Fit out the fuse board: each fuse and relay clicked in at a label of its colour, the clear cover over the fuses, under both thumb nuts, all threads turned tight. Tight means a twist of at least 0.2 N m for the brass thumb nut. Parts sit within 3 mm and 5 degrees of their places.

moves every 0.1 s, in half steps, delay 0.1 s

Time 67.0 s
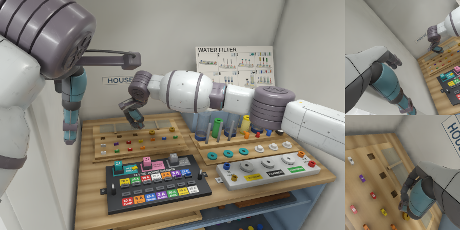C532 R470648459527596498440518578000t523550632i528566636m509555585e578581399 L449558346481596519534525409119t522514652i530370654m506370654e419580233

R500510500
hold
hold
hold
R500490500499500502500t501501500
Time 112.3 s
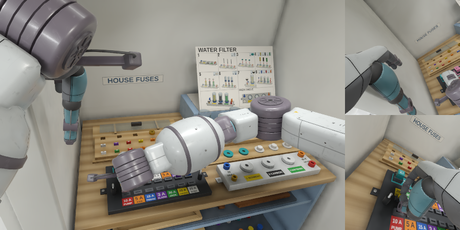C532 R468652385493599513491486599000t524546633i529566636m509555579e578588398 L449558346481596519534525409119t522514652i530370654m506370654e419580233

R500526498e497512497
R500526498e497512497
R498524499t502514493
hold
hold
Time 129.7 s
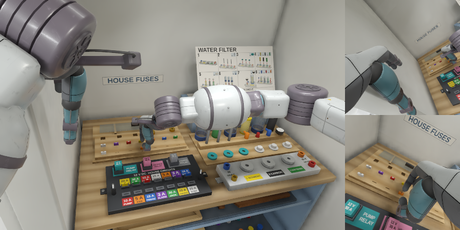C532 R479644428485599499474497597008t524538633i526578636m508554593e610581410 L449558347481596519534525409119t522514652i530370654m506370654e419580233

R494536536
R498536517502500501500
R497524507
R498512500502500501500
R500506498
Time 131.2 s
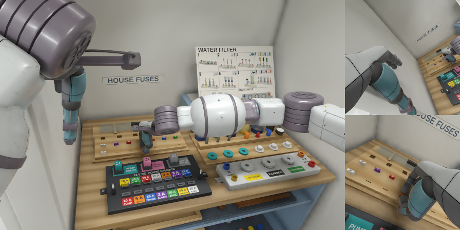C532 R478655435484599501474495596000t524544633i527569636m508554593e609587409 L449558347481596519534525409119t522514652i530370654m506370654e419580233

Rt500504500
Rt500500499i500499499
Rt500501499i500497498m500500499
Rt501502498i501496497m500500496
R500500500t501503499
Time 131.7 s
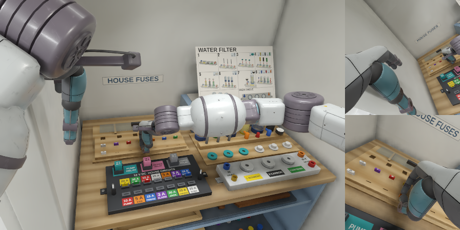C532 R478655435484599501474495596000t524546633i528566636m508554592e609587409 L449558346481596519534525409119t522514652i530370654m506370654e419580233

R500492500m500500496
R501480498t500503499
R504466493498502500500t500504498i500496498m500500498e503478505
R511458485t500505498e510472508
R523456468498502499500t501505498i501495498m500500499e520476508
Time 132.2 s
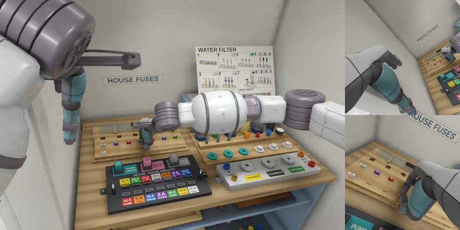C532 R479650434484599500475496597000t524546633i528566635m509554587e609585409 L449558347481596519534525409119t522514652i530370654m506370654e419580233

R535458449498502499500e531482509
R548466432t501507497i501493497m500500498e541486509
R556478421498502499500e541492507
R559486417496504499500t501508496i501492496m500500498e540498505
R558496413e536504504
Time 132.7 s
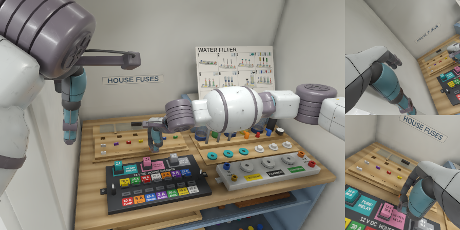C532 R489641419484599499476497597000t524546633i528566636m509554585e618581411 L449558347481596519534525409119t522514652i530370654m506370654e419580233

R555508418496502499500t502510495i502492495m500500498e533510503
R550512425e527510500
R545520436496502499500t502511494i502491494e520514499
R537526446e516518498
R528532461496502499500t501512494i501489494m500501499
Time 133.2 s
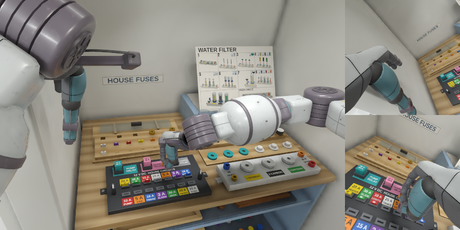C532 R502643399483598497478499598000t524546633i528566636m509554583e626583412 L449558346481596519534525409119t522514652i530370654m506370654e419580233

R516528474498502499500
R509528486498502499500t502513493i502488493m500501498
R503520495498502499500
R500510500t502515492i502487491m500500498
R500504500
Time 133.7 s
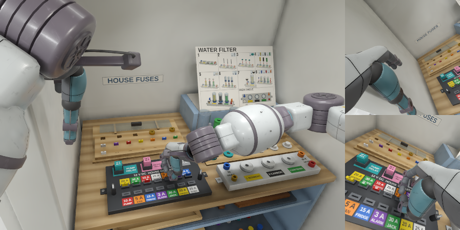C532 R505650395484599496480501598000t523547633i535564636m509556581e627588411 L449558347481596519534525409119t522514652i530370654m506370654e419580233

hold
Rt505515492i501486491m500500499
hold
R498500499502508491500
R498500499505514485500
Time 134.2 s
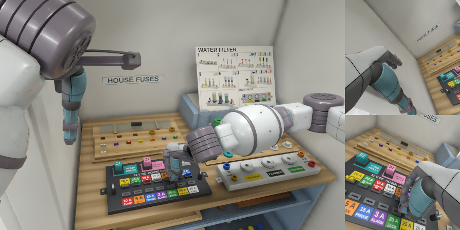C532 R505650395484599496481501598000t523546634i528566636m509556580e627588411 L449558347481596519534525409119t522514652i530370654m506370654e419580233

R496502499505512487500
R498506500
R502508500e492496500
R502508500
R500512500
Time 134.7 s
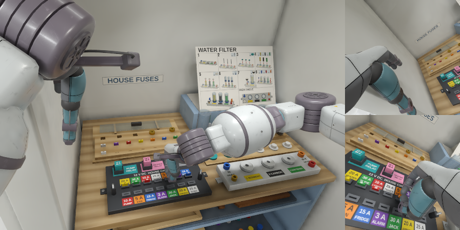C532 R505651395491600499487500599000t523546634i528566636m509556580e620588410 L449558347481596519534525409119t522514652i530370654m506370654e419580233

R498520499t505516491m500500499
R498524499
R500528500
R500526500
R500522500
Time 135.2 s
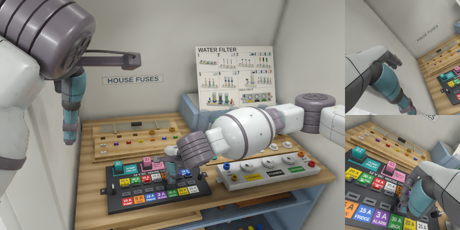C532 R505653395491600499487500599000t524547632i528567636m509556579e620589410 L449558346481596519534525409119t522514652i530370654m506370654e419580233

Rt502515493i503484490
hold
hold
hold
R500516500t501511495i502488493
R500510500t501504499i501496498
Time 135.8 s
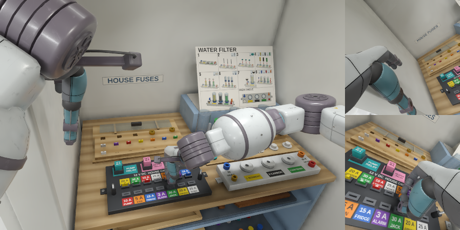C532 R505653395490600499487499599000t524547632i528567636m509556579e620589410 L449558346481596519534525409119t522514652i530370654m506370654e419580233

R500506500t500499500i501500500
R500502500i500501500
R498500500t500498500
R498496500i499502500
R500488500t500496500i499504500e499486502
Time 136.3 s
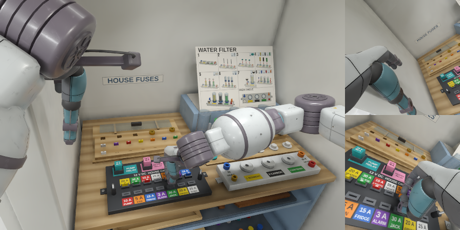C532 R505653395491600499487500599000t524546632i528568636m509556579e620589410 L449558347481596519534525409119t522514652i530370654m506370654e419580233

R498476500500498500500t500493501i499508500m500499504
R485466507500498502500t500492501i499510500m500500507
R469462515500496502500m500500507
R442464526500496502500t501498500i500504499m500500508
R422470534500496502500m500500507e448478496
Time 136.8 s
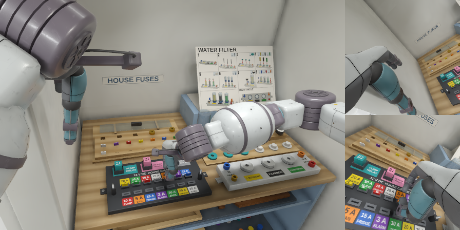C532 R502647396490600499486500599009t524537633i526578636m509555585e618585411 L449558346481596519534525409119t522514652i530370654m506370654e419580233

R407478542502496501500t500501500m500499506e434480491
R400484546503496503500e429484488
R396492547503494503500e427494484
R396498547501494504500e426498480
R394502549503494505500e422502475
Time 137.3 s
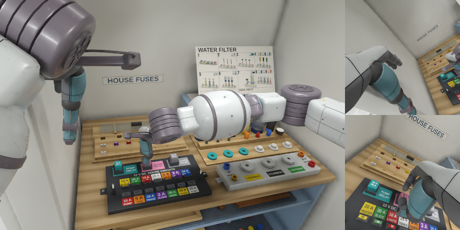C532 R479642407489599499482499598008t524538633i526579635m509554592e602581408 L449558346481596519534525409119t522514652i530370654m506370654e419580233

R394504549503496505500e423500470
R400512546503496505500e423504468
R405514542503496505500e426508466
R416522538503496505500e435514466
R428524533503496505500e443514468
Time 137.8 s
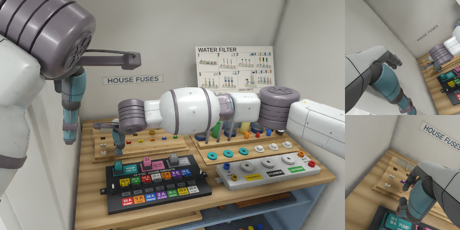C532 R453644419487599500478498597008t524538633i526579635m509554592e582582401 L449558346481596519534525409119t522514652i530370654m506370654e419580233

R448532524503496503500e457516473
R463534517503496503500
R479528509503496503500
R493524504
R500512502501498504500
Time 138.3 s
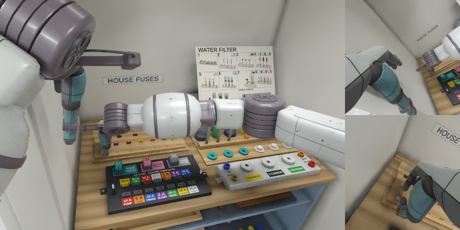C532 R441650424486599500474496597008t524538633i526579635m509554593e571585394 L449558347481596519534525409119t522514652i530370654m506370654e419580233

R500506500
hold
hold
R500508500t500501500i500499500
R500516500t500504500i500495500
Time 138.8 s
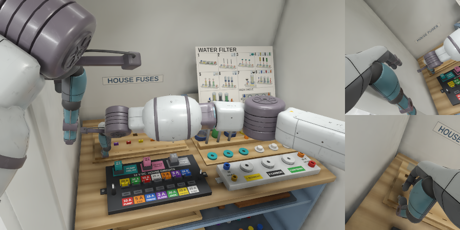C532 R440652424484599500474495596008t524538633i526579635m509554592e572586394 L449558346481596519534525409119t522514652i530370654m506370654e419580233

R500516500
R500510500t500504500i500495500
Rt500503500i500495500
Ri501495500
R500500500t500503500i501495500
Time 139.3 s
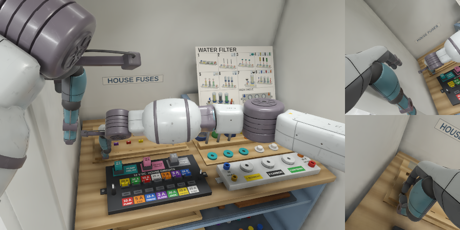C532 R440655424484599500474495596000t524543633i527572635m509554592e571588394 L449558347481596519534525409119t522514652i530370654m506370654e419580233

Rt500503500i501495500
Rt500504500i500495500
Rt500504500
Rt500500499i500499500
Rt501502498i501498498m500500499
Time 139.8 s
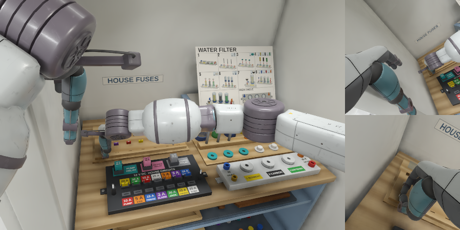C532 R440655424484599500474495596000t524546634i527567636m509554592e571588394 L449558347481596519534525409119t522514652i530370654m506370654e419580233

R500500500i501497498m500500497
R500492500t501503499i501496498
R502480500500502500500t500504499m500500497
R511466493m500500497e509478510
R524458486498502500500t500505498i500495498e523474519
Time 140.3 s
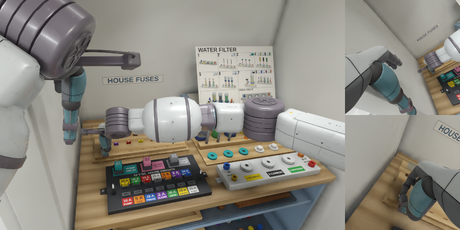C532 R441652424484599501474495597000t524546633i528566635m509554589e572587394 L449558347481596519534525409119t522514652i530370654m506370654e419580233

R544456478t501506497i501494497m500500498e542476529
R562464465498502499500m500500498e557484534
R578470457498502499500t501507497i501493496e568488538
R589478451496502499500e576492536
R595486447496502499500t501509496i501492495m500501498e579496533
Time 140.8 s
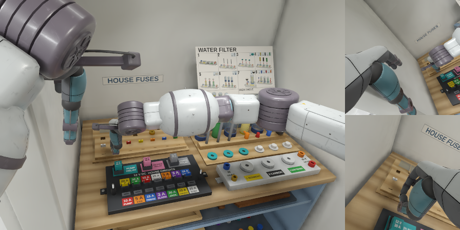C532 R455643416483599500476496597000t524546633i528566636m509554586e583582401 L449558347481596519534525409119t522514652i530370654m506370654e419580233

R594490445496502499500e576500528
R596500445495502497500e573506524
R595502447t501510495i502490494m500500498e570506521
R591510448495502497500e565508516
R583514452t501511495i502489494e560510511
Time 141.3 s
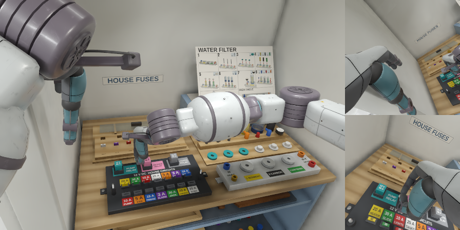C532 R478641402483599499477498597000t524546633i528566636m509555583e603583408 L449558347481596519534525409119t522514652i530370654m506370654e419580233

R573520459t501512494i502489493m500500499e551514507
R562522465498502499500e542516505
R547528473t502513493i503488492m500500498e531518503
R532530480496502499500e520516499
R516528490
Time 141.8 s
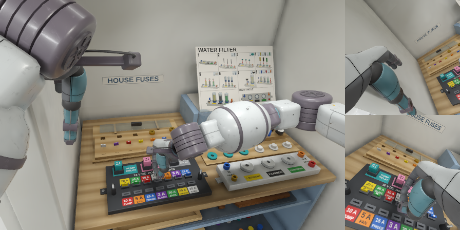C532 R494646393483599497479499598000t524546634i528566636m509555581e616586410 L449558346481596519534525409119t522514652i530370654m506370654e419580233

R505520497498502499500t502514492i503486491m500501499
hold
hold
R500500500
Rt502515492m500500499
hold
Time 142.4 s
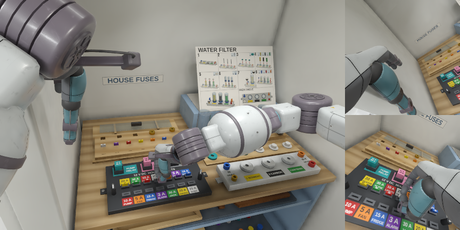C532 R496650392484599496480501598000t524546634i528566636m509556580e617589410 L449558347481596519534525409119t522514652i530370654m506370654e419580233

R500502498503498497500
R500506498505498495500
R498508499
R498510499
R500514500
R500520500
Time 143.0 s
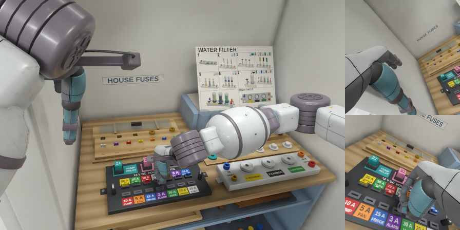C532 R496651392486599498479499598000t524546634i528566636m509556579e616589409 L449558346481596519534525409119t522514652i530370654m506370654e419580233

R500524500
R500528500
R498528500
R498530500
hold
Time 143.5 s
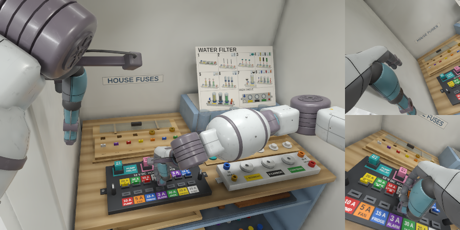C532 R496653392486599498479499598000t524546633i528566635m509556579e616590409 L449558346481596519534525409119t522514652i530370654m506370654e419580233

hold
hold
R500516498t501508497i501492496
R500510498t500499500i500499500e498496500
R500506498i500501500
R500502498
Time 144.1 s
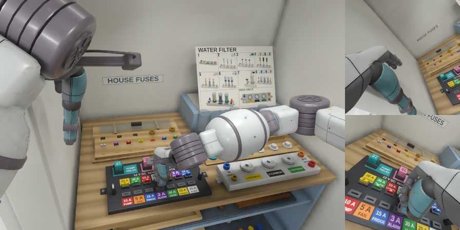C532 R495653392486599498479499598000t524546632i528566635m509556579e616590409 L449558346481596519534525409119t522514652i530370654m506370654e419580233

R500500498t500498500i500502500
R500496500t500498500
R500488500500498500500t500495500i499506500m500500501
R499476504t500492501i498511500m500499506
R495464515502498500500m500498509
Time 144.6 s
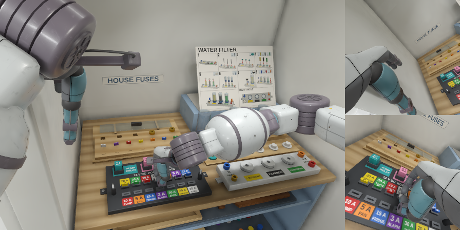C532 R495652392486599498479499598001t524542632i528571635m509556580e615589409 L449558346481596519534525409119t522514652i530370654m506370654e419580233

R489460531t500497500m500498509e501472506
R478462554i500501500m500500507e499468506
R468468577500498502500t500501500m500501505e499472506
R464478592e499480504
R460486604502498501500e494484501
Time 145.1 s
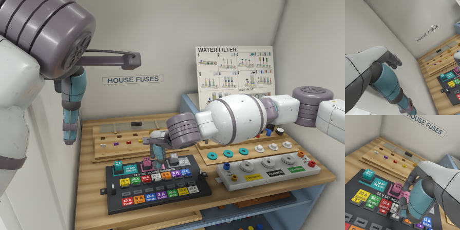C532 R491643405486599498477498597008t524538633i526578635m509554592e615583411 L449558346481596519534525409119t522514652i530370654m506370654e419580233

R459492608502498501500e487490499
R459502608502498501500e483496498
R460510604503498503500e479502497
R463514597e476504495
R468522583503498503500e476510493
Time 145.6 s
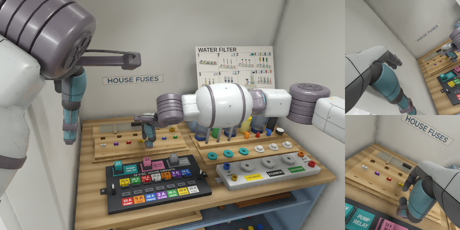C532 R480643431486599499475498597008t524538633i526578635m509555592e611580410 L449558346481596519534525409119t522514652i530370654m506370654e419580233

R473526572e478514493
R479532552e480516492
R486536536502498501500
R492532518
R497524507
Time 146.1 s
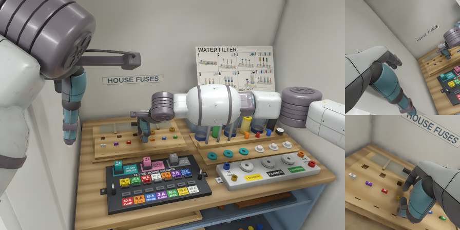C532 R475650446485599499474497596008t524538633i526578635m509555592e605583409 L449558347481596519534525409119t522514652i530370654m506370654e419580233

R500512500502500501500
R502504500502500501500
hold
hold
R500510500t500503500i500497500
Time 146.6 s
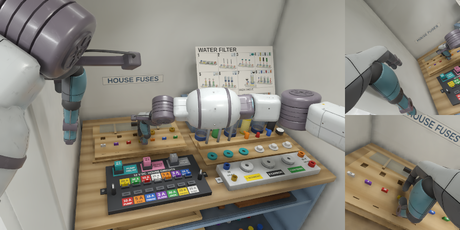C532 R475652446484599501474495596008t524538633i526578635m509555592e605585408 L449558346481596519534525409119t522514652i530370654m506370654e419580233

R500516500t500504500i500496500
R500518500t500504500i500496500
R498510500t500503500i500495500
Rt500503500i500496500
Rt500503500i500495500
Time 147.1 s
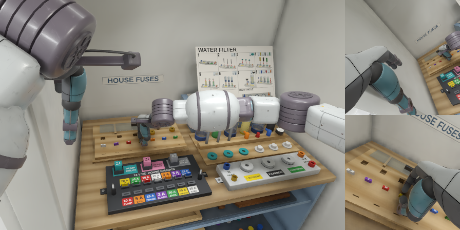C532 R475655446484599500474495596001t524542633i527573635m509555592e605587408 L449558347481596519534525409119t522514652i530370654m506370654e419580233

R500500500t500503500i500495500
Rt500504500i500495500
Rt500504500i500495500
Rt500504500i500499500
Rt500501499i500499499
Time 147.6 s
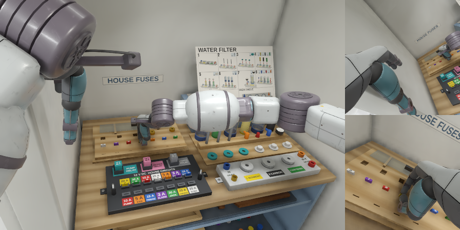C532 R475655446484599501474495596000t524546634i527567636m509555592e605587408 L449558347481596519534525409119t522514652i530370654m506370654e419580233

Rt501502498i501497498m500499498
R500500500m500499496
R500490500t501503498i501496498
R501478498500502500500m500500497
R509464488t500504498i500496498e512478507
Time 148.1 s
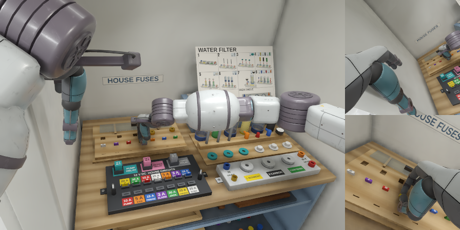C532 R475654446484599501474495596000t524546633i528567635m509554589e605587408 L449558347481596519534525409119t522514652i530370654m506370654e419580233

R520458473t500505498i500495498m500500498e523474511
R536458453498502500500e540476513
R549462435t501506498i501494497m500500498e550482513
R559470419e556488512
R566478411498502499500t501507497i501493496e558494509
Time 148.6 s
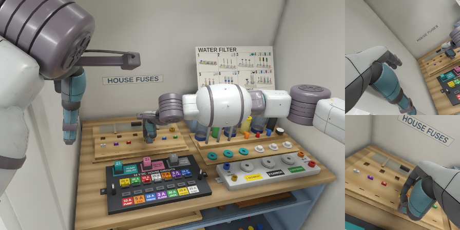C532 R483644435483599501475495597000t524546633i528566636m509554586e613582410 L449558347481596519534525409119t522514652i530370654m506370654e419580233

R569486408t501508496i501492496m500501499e555498506
R569492406498502499500e550500505
R569498406498502499500t501509496i502491495m500500498e544502502
R569504406498502499500t501510495m500500498e541508501
R567508409498502499500i502490494e537510500
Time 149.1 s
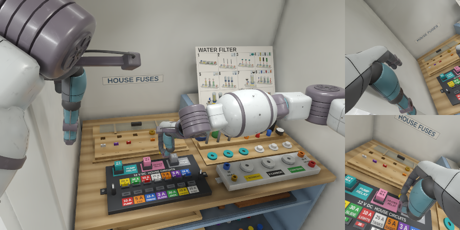C532 R500641412483599501477495597000t524546634i528566636m509555584e626581412 L449558346481596519534525409119t522514652i530370654m506370654e419580233

R564516411498502499500e531516499
R556520423498502499500t502511494i502489493m500500499e522518497
R547522436e518518496
R536526451498502499500t502513494i503488493m500500498e511518495
R526530463
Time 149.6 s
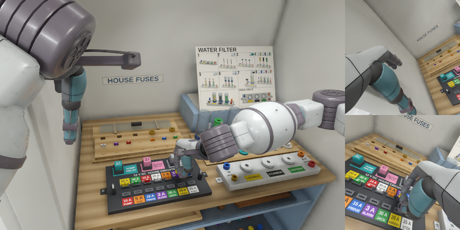C532 R514645392482598500479496598000t524546634i528566636m509555582e634585411 L449558347481596519534525409119t522514652i530370654m506370654e419580233

R514528480498502499500t502514493i501487492m500501498
R504522493
R500514498t505515491i496487491m500501498
hold
hold
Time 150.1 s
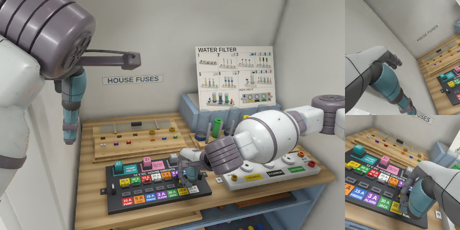C532 R516650388483599499480497598000t523547634i528566636m509556580e635589410 L449558347481596519534525409119t522514652i530370654m506370654e419580233

hold
R500500500498508490500
R500500498496514482500
R497500497496512484500
R498502499
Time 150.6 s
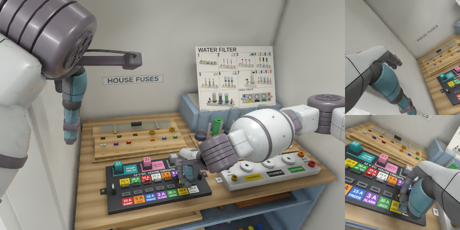C532 R517650388490599498486500599000t524547634i529566636m509556579e631589411 L449558347481596519534525409119t522514652i530370654m506370654e419580233

R502504500
R504504501
R502506500
hold
R498504500
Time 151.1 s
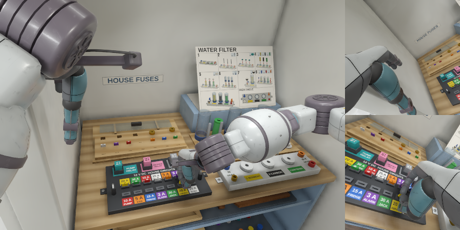C532 R517651388491600498487501599000t524547634i529566636m509556579e629589410 L449558347481596519534525409119t522514652i530370654m506370654e419580233

hold
R500502500
hold
hold
R498504500
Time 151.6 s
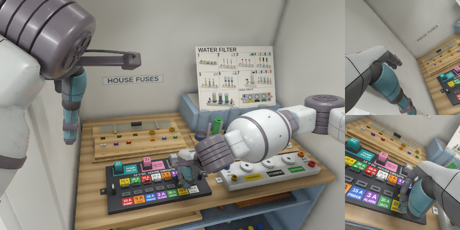C532 R517651388491600498487501599000t524547634i529566636m509556579e629589410 L449558346481596519534525409119t522514652i530370654m506370654e419580233

R499506502
R499508502
R499510502e498498500
R498514500
R498516500
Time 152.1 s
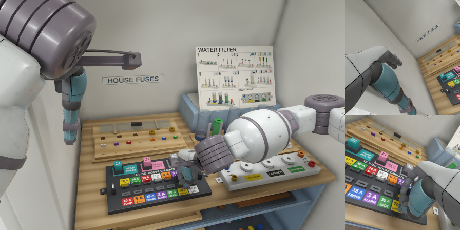C532 R517652388491600498487501599000t524547634i529566636m509556579e629589410 L449558346481596519534525409119t522514652i530370654m506370654e419580233

R498522500t505516491
R498524500
R498526500t502516492
R498528500
hold
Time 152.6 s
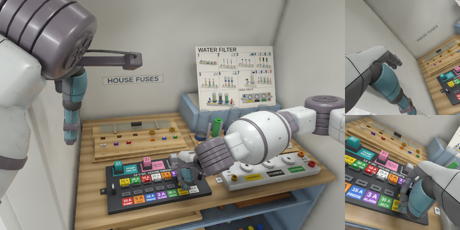C532 R516653388491600498487500599000t524546633i529566635m509556579e629590410 L449558346481596519534525409119t522514652i530370654m506370654e419580233

hold
R498516500t501508497i500492496
R498510500t500499500i500499500
R498506500i500501500
R500502498
R500500498t500499500i500502500
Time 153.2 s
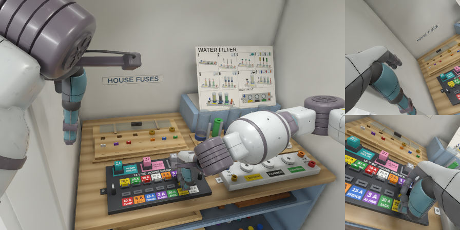C532 R516653388491600498487501599000t523546633i529566635m509556579e629590410 L449558346481596519534525409119t522514652i530370654m506370654e419580233

R498496500t500498500i500502500
R498488500t500495500i500506500m500500501
R499476502500498502500t501491500i499513500m500499506e503482503
R497466515t501493500i498511500m500498509e508472506
R493462532500496502500t500496500i497506500m500498509
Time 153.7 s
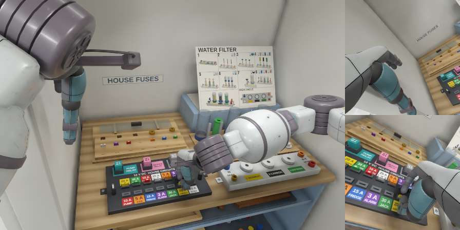C532 R516651388491600498486501599003t524541633i529573635m509556581e629589411 L449558347481596519534525409119t522514652i530370654m506370654e419580233

R486466555500496502500t500500501m499500507
R481470576502496501500m499500505e518474506
R476478594502496501500e517474504
R474484602501496504500m500500502e517480502
R471490607501496504500e515484503
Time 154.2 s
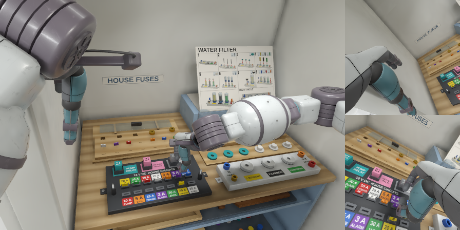C532 R512643403490600499483499599008t524538634i526579635m508554592e632582412 L449558347481596519534525409119t522514652i530370654m506370654e419580233

R474498609501496504500e509492502
R472502609503494503500e502496501
R471506607503494505500e498500500
R472512603503496505500e494504499
R477516596503496505500e489508498
